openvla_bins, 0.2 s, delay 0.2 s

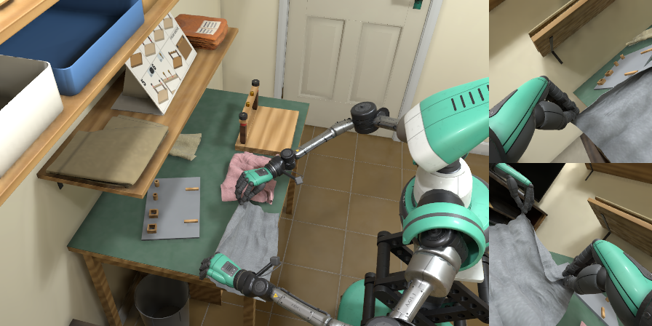R -6 133 1621, -54 81 25, -63 -19 -75, 0, tips 13 39 125, 20 51 126, 4 49 125, -13 47 122, -28 49 110. L -103 317 1389, -51 35 79, 64 76 8, 0, tips 12 -45 124, 21 -49 125, 4 -50 127, -13 -47 122, -28 -49 110. Base. Camera 1286, 0 -74 -67

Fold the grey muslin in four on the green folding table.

135 130 128 128 128 128 0 128 128 128 128 128 128 128 128 128 128 128 128 128 128 128 139 130 128 128 128 128 0 128 128 128 128 128 128 128 128 128 128 128 128 128 128 128 128 128 128
